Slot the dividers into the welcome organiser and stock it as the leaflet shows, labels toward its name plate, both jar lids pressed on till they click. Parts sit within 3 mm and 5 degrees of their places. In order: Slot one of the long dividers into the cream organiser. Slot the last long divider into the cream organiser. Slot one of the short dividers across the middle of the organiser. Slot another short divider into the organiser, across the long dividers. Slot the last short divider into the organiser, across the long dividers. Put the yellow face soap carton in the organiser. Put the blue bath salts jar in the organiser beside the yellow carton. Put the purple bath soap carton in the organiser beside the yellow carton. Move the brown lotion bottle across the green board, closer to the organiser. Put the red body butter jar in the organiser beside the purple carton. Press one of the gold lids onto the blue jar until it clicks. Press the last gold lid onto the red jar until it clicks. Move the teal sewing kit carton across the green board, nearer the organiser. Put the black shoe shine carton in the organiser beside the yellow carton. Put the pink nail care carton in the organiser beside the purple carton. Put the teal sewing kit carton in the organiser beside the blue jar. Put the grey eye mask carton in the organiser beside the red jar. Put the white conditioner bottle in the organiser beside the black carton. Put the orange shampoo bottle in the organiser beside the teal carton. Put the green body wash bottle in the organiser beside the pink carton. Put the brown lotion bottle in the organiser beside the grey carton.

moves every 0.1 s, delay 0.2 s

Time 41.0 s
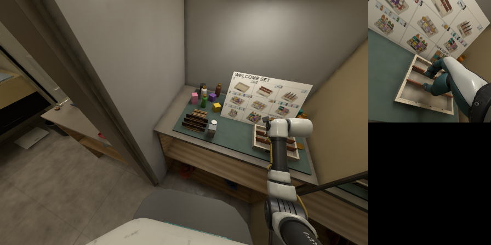C549 R621644349500600502548498587020t515529624i524564625m507564625r490540566l478539560e581624257

R499477500e501479500
R499471499e502474500
R499472499e502474500
R498476499e501476499
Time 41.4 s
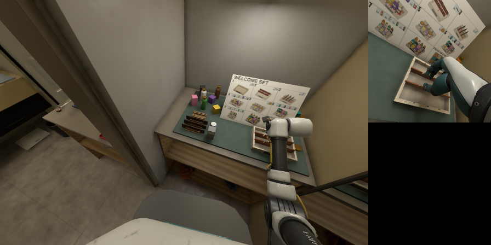C549 R621643350500600502548498588020t515529624i524564625m507564625r490540566l478539560e581624259

R499483499e500478498
Re500486497
hold
R498501499
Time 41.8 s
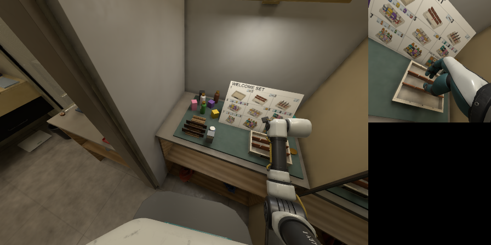C548 R621644351500600502548498588020t515529624i524564625m507564625r490540566l478539560e581625260

hold
hold
hold
B499500504
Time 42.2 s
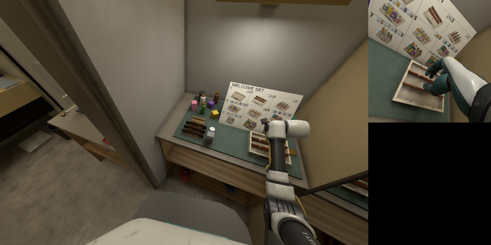C548 R621645351500600502548498588020t515529624i524564625m507564625r490540566l478539560e581624259

B498501515
B495502530
R498497499500500500500 B493503544
B491503556
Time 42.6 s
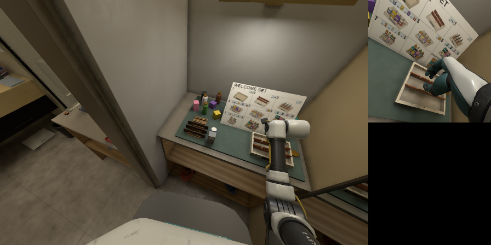C548 R621645351500600502548498588020t515529624i524564625m507564625r490540566l478539560e580624259

B489503566
B488503571
B489504573
B489504572
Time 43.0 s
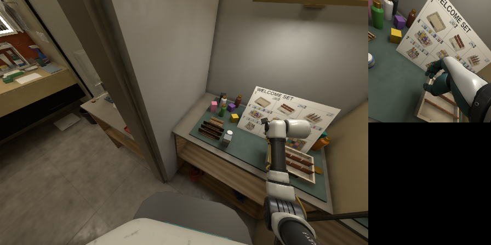C548 R621645351500600502548498588020t515529624i524564625m507564625r490540566l478539560e582624257

B489504567
B490503561
B492502550
B494502537
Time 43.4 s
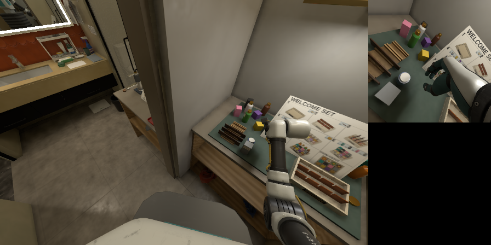C548 R621645351500600502548498588020t515529624i524564625m507564625r490540566l478539560e581624259

B497502522
hold
hold
hold
